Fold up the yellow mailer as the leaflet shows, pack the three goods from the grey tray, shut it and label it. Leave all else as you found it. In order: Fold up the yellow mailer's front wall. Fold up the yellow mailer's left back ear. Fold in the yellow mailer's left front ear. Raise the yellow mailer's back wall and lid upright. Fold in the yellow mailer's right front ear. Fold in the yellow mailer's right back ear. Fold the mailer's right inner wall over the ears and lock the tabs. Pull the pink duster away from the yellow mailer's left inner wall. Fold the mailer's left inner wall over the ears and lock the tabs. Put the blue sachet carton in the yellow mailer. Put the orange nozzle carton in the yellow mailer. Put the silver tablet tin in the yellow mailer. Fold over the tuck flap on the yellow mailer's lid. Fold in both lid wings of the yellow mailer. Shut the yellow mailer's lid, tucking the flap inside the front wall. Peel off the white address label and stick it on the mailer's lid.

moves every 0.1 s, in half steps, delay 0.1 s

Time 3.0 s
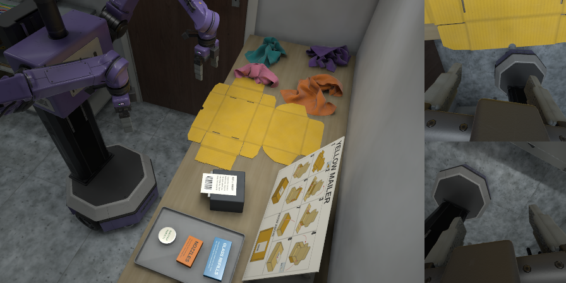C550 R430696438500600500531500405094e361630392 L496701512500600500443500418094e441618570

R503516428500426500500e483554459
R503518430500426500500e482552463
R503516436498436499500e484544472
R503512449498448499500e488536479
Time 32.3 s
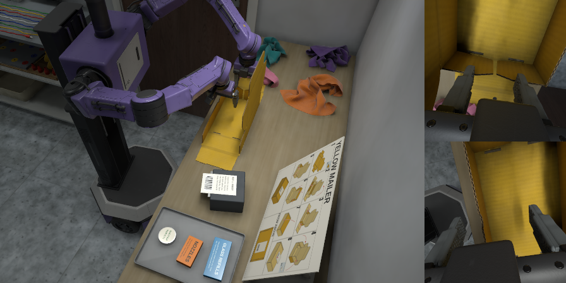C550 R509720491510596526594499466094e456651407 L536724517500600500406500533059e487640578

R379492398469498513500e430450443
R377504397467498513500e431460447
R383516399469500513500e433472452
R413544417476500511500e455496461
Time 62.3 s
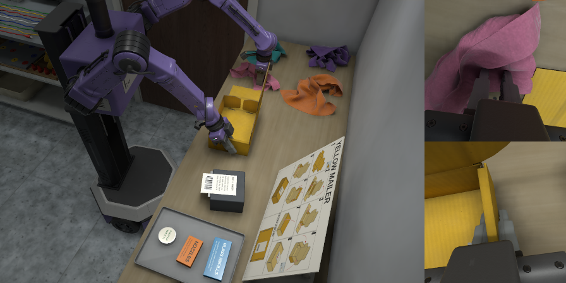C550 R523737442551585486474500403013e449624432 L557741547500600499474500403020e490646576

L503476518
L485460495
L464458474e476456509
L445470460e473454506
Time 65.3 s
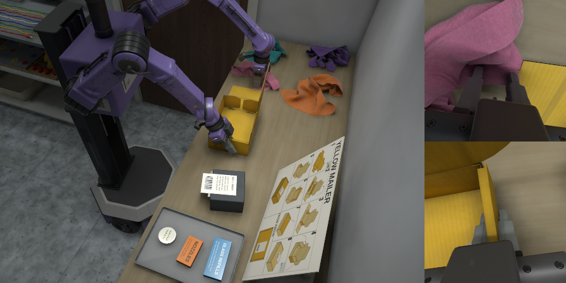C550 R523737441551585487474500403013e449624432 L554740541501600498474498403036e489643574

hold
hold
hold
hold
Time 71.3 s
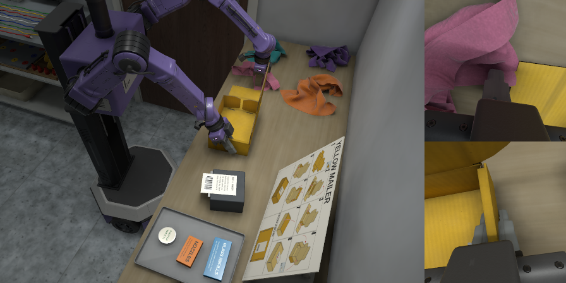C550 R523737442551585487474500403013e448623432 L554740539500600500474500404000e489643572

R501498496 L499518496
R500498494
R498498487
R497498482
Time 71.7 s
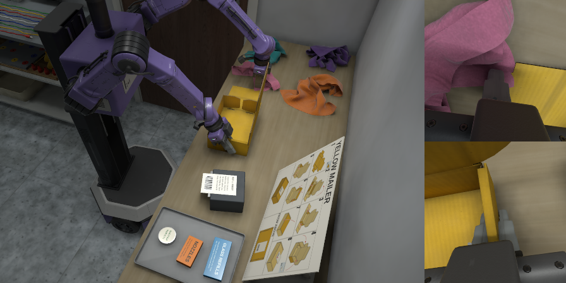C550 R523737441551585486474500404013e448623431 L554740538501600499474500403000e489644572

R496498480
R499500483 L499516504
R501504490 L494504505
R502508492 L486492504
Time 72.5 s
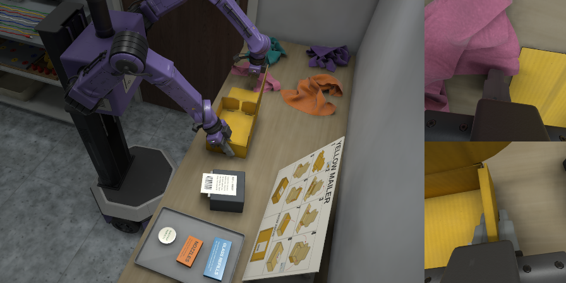C550 R521737438551585486473501404013e447623429 L545739537500600500474500404000e486637573

L469514491
hold
L499502497
L501500498
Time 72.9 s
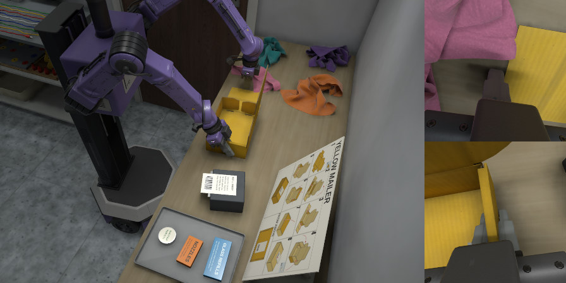C550 R521737438551585486473501404013e447623429 L541740536500600500474500404000e485636573

hold
L501500498
hold
L505494497500508500540
L509482499500522500540
L515468498500540500540
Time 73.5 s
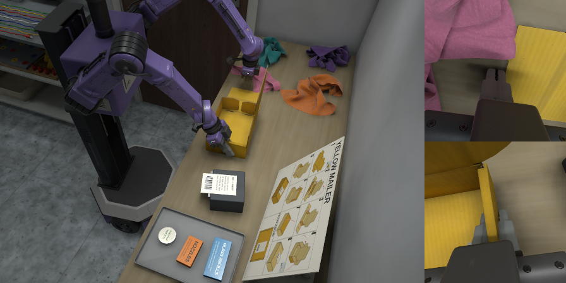C550 R521737438551585486473500404013e447623429 L542739536500600500469500405034e485636574

L519460500500556500540
L521460498502568501540
L524466497502572501518
L526476496502574501500
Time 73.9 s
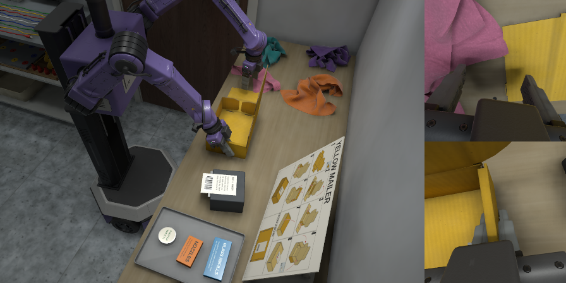C550 R521737438551585486473500404013e447623429 L544733536500600500441500419090e485636577

L529486494500572500500e514528517
L530494492500572500500e515532513
L530496492500572500500e516534509
L528498492500574500500
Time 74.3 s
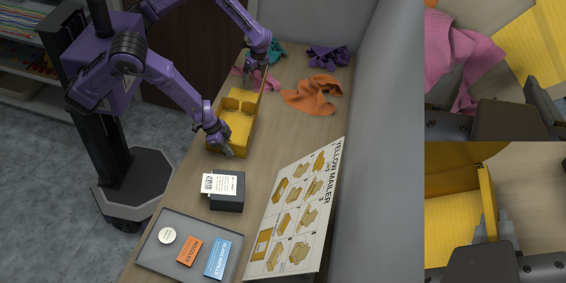C550 R521737438551585486474500404013e447623429 L550730535500600500409500458090e487642580

L528496492500574500500
L528500492500572500500
L528504492501572498500
L523520493500566500500
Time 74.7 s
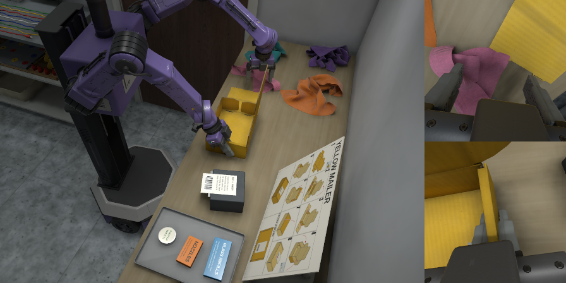C550 R521737438551585486474500404013e447623429 L555729534500600500400500501090e490647579

L517542493500554500500
L512558495500534500500
L508560496
L503546499501506498500
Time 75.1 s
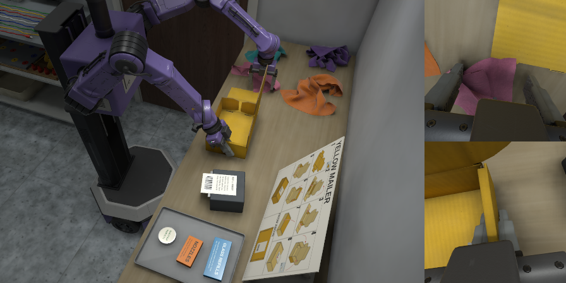C550 R521737438551585486474500404013e447623429 L557738533500600500404500527090e492653578

L501530498
L501516498
hold
hold
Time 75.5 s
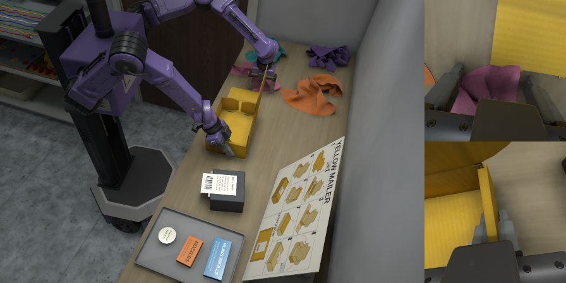C550 R521737438551585486474500404013e447623429 L557741533501600500404501528090e493655577

hold
L501508498499500502460e503510503
L501510498499500502460
L501510498499500502460
L499510502501500503490
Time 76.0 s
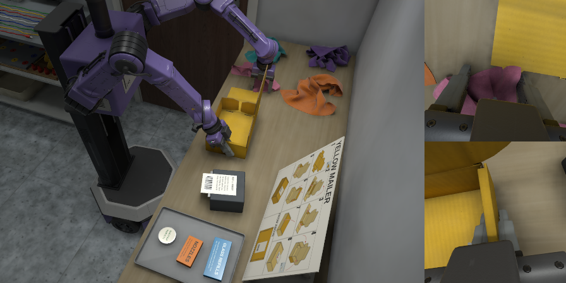C550 R521737438551585486474500404013e447623429 L557741533502600500404502528046e493655578

L499510502501500504490
L499510502501500504490
L498510499501498504490
L498510499501498503490
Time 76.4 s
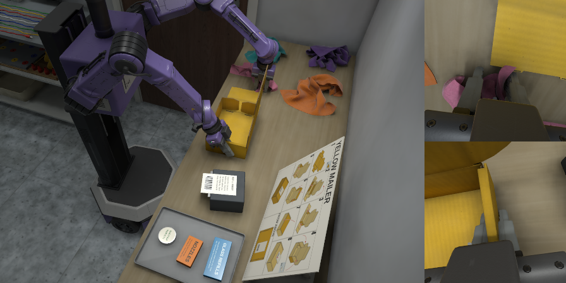C550 R521737438551585486473500404013e447623429 L557741533501600500404501528035e493655578

L500510500501498503490
L500510500499500502490
L499508502499500502491
L501504504499500502492
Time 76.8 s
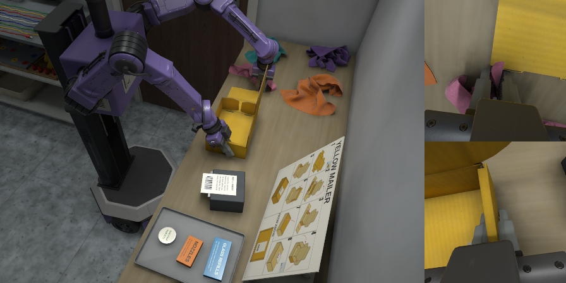C550 R521737438551585486474500404013e447623429 L557741533501600500404501527017e493655578

L503500511
L507498519
L510496528501500503495
L513496533
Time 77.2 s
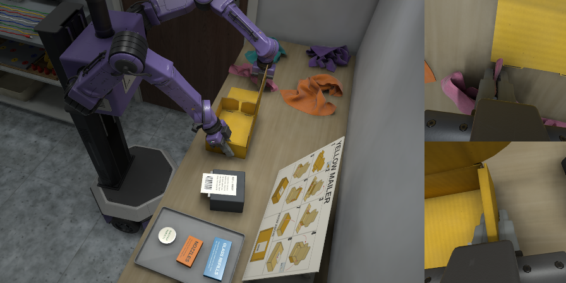C550 R521737438551585486474500404013e447623429 L557740535501600500404501528008e493655579

L513496538
R505508497 L514498542
L515498540
L512500535
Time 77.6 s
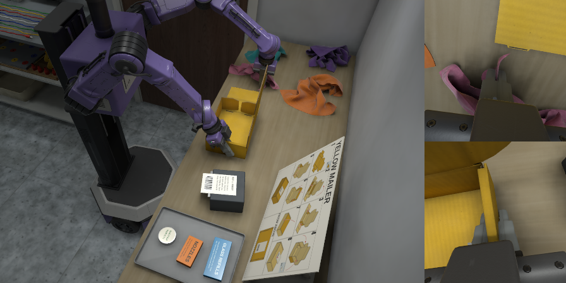C550 R521737438551585486474500404013e447623429 L559740541500600500404500528003e492655581

L509500524
hold
hold
hold
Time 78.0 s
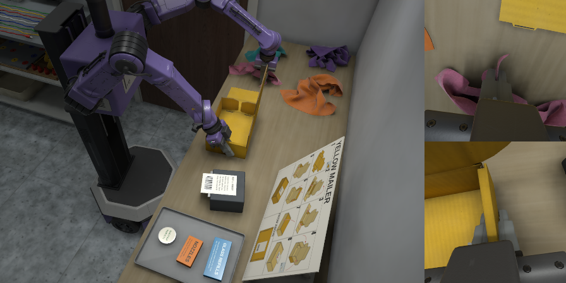C550 R521737438551585486474500403013e447623429 L561740546500600500404500528003e492656584

hold
hold
L501500498500500500521
hold
hold
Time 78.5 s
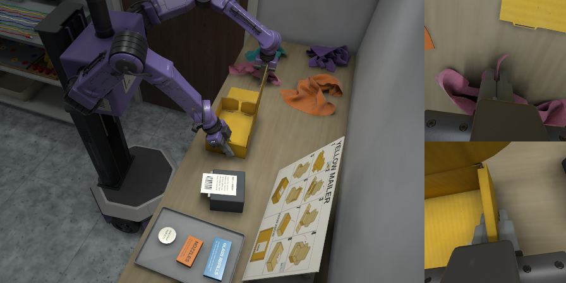C550 R521737438551585486474500403013e447623429 L561739546500600500404500528020e492656584

L503502499
L501494496500494500500
L499478496500480500500
L496460492500462500500e492478504
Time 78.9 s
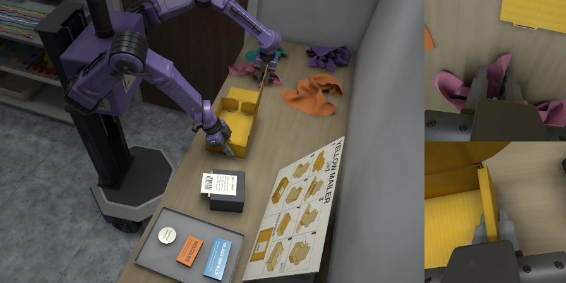C550 R521737438551585486474500403013e447623429 L561738546500600500403500524024e491655584

L489454488500440500500
L479460485500426500500
L470476480500416500500
L465488479499416502500
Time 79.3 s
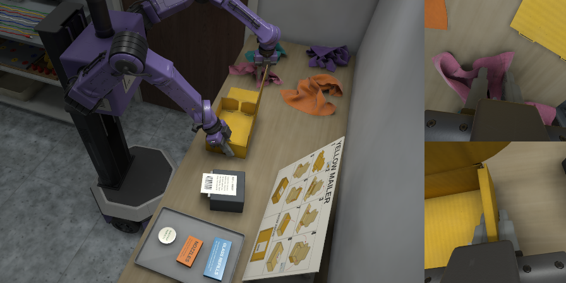C550 R521737438551585486474500403013e447623429 L557731544501600500401501484024e489648584

L463496478499414502500
L463498478499414502500
L462500480500414500500e484460485
L463500478500414500500e484464483
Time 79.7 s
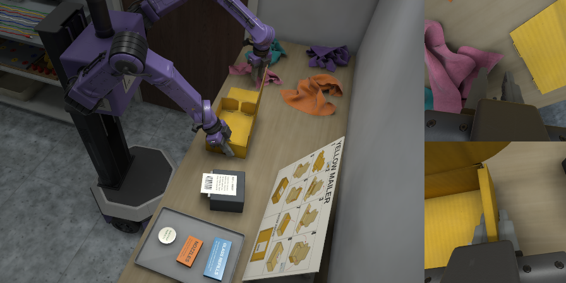C550 R521737438551585486474500403013e447623429 L551730541500600500419500442024e487642582

L463500478499416502500
L464508481499420502500
L467524484499432502500
L475540486502450501500
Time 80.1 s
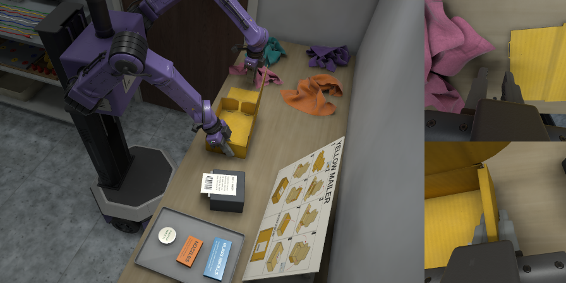C550 R521737438551585486474500403013e447623429 L545731537500600500457500410024e484636578

L484546491
L491540495500490500500
L496524499
hold
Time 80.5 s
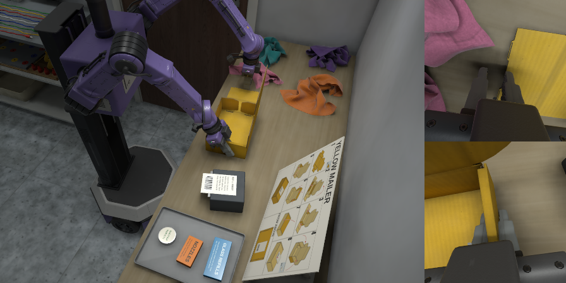C550 R521737438551585486474500403013e447623429 L542738536500600500473500404024e484635574

L503502499
hold
hold
L503506499500500500476
L502508501
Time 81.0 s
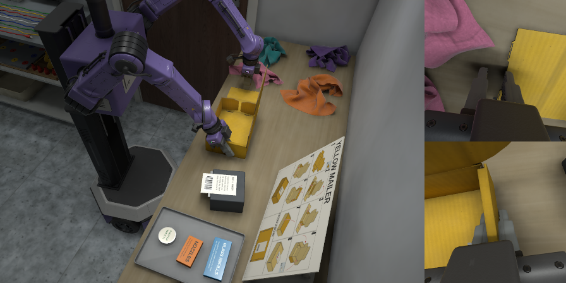C550 R521737438551585486474500403013e447623429 L542738536500600500473500404022e484635574

L502512501
L502514501
L501516498
L502514494
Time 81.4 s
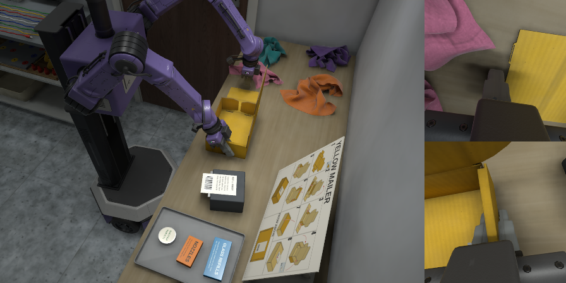C550 R521737438551585486474500403013e447623429 L542740536500600500473500404000e485636574

L500508487
L497504482
L497504482
L498504485
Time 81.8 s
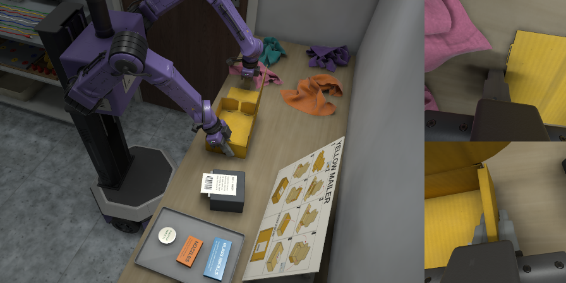C550 R521737438551585487474500403013e447623429 L541741535501600500473500404000e485637573

L499500491
L499496491499500502500
L499490491
L499482491
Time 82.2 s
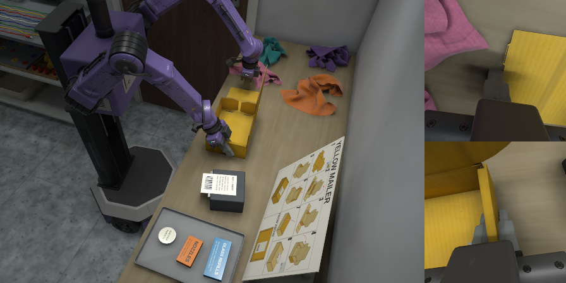C550 R521737438551585486474500403013e447623429 L541741534500600500473500404000e485636572

L499478491493500502500
L499476489484500504500e495500538
L498474487475500507500e497510556
L498474485470500510500e497516564
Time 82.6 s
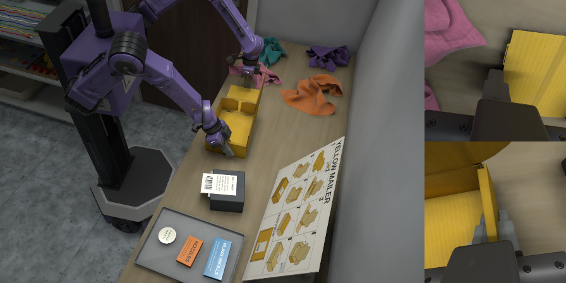C550 R521737438551585486474500403013e447623429 L541737534499600494473493404000e484636577

L497476482467500511500
L496478480465500510500
L493480475465500510500
L494482473465500510500
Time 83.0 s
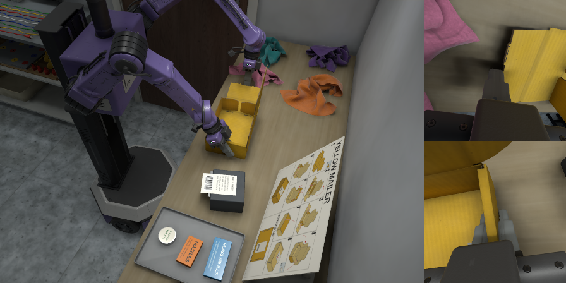C550 R521737438551585486474500403013e447623429 L541733532494597477474476406000e484638585

L492486466468502509500
L491488462472500508500
L490478459477500506500
L491470462484500505500
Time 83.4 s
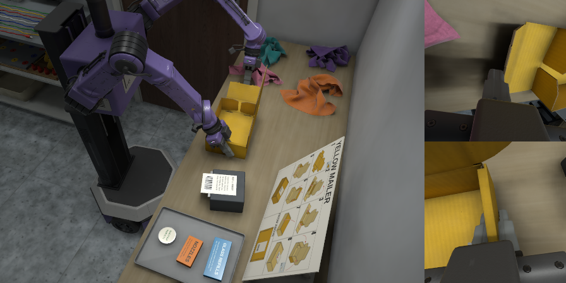C550 R521737438551585486474500403013e447623429 L539729526489590459476457413000e484643592

L493474475
L498486485
hold
hold
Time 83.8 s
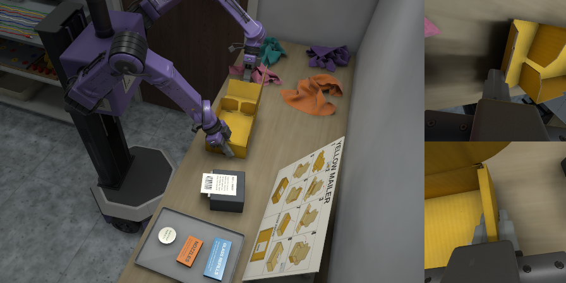C550 R521737438551585486474500403013e447623429 L538726523488589455476453415000e483643593

L501502498
hold
Le501520517
Le503538530
Le505550537
Le505550533
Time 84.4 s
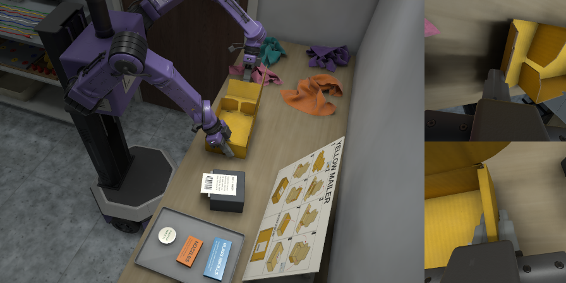C550 R521737438551585486474500403013e447623429 L538726523487589455476453415000e484645595

L503500499498500499540e503550530
L502494501500500500540e499534523
L501486503500500500540
L496478486500500500524
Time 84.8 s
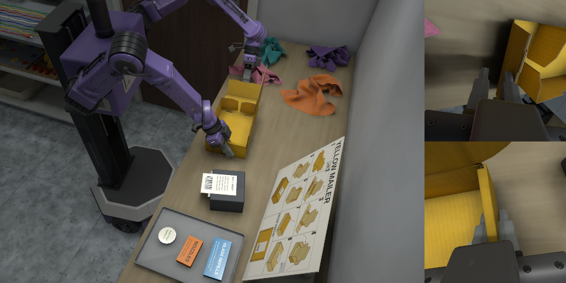C550 R521737438551585486474500403013e447623429 L538725523488588455476453415036e484654601

L491472462
L485472439496500501500
L482478430493500502500
L481490427491500503500
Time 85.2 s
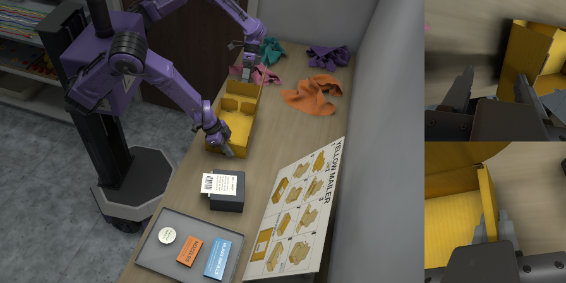C550 R521737438551585486474500403013e447623429 L536720517488588454476452415060e485651598

L479500425488500505500
L481514427488500505500e518518474
L482524430489500503500
L483524432494502494500
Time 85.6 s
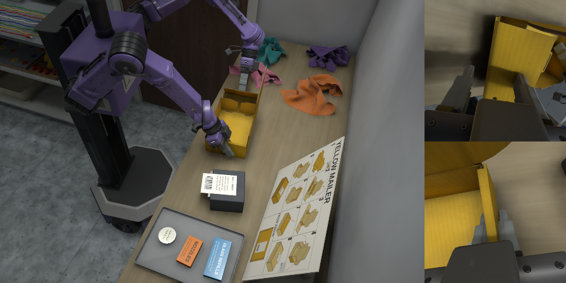C550 R521737438551585487474500403013e447623429 L533719506486585448478447418060e487652594

L486516431497500482500
L490512438509500469500
L495512448523496459500
L502520465534492452500
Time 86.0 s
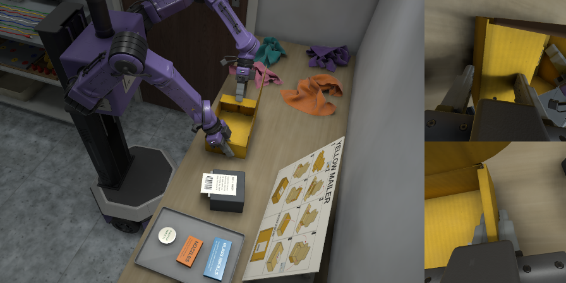C550 R521737438551585487474500403013e447623429 L530723494493584447473447420060e489651589

L511528478537488449500e473404397
L519538487533486447500
L524544491529486448500
L525546501524484449500
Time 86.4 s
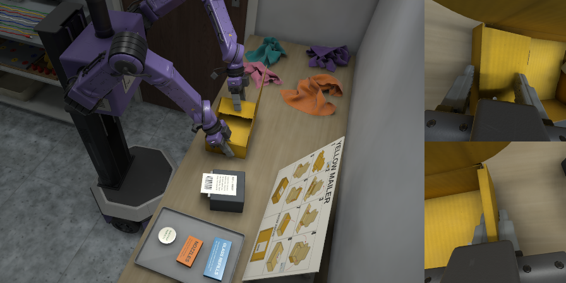C550 R521737438551585486474500403013e447623429 L531728489526591467466477409060e483631565

L525542514523484453500e409442315
L521528519516488467500
hold
L508506507502496494500
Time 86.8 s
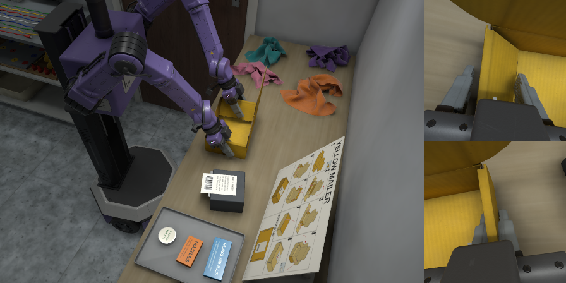C550 R521737438551585487474500403013e447623429 L535734490550584481471496405061e471624541

L505504504501498498500
hold
L503502499502500501460
L506502506511500497460
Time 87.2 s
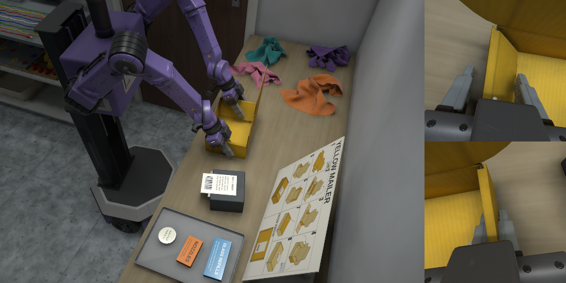C550 R521737438551585487474500403013e447623429 L535734491552584482471497404060e470624539

L510502516523498494468
L510504522530498490500
L513508527535496490500e501514477
L513510525530498490500e503514482
